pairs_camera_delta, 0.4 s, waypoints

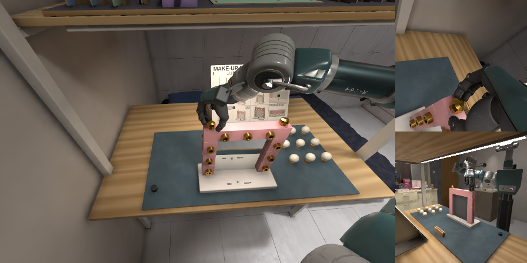R 41 -22 455, 0 70 71, -69 -52 51, 31, tips 15 24 124, 24 70 125, 6 71 126, -10 40 66, -21 39 59. Base. Head -17 45. Camera 593, 0 -71 -71

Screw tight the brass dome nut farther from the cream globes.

position x=+0 y=+0 z=+1 rotation rx=-0.6 ry=+1.4 rz=+1.6 grip=-13 thumb thumb_x=+0 thumb_y=+9 thumb_z=+1 index index_x=+0 index_y=-9 index_z=+1 middle middle_x=+0 middle_y=-6 middle_z=+0 ring ring_x=+0 ring_y=+0 ring_z=+0 little little_x=+0 little_y=+0 little_z=+0
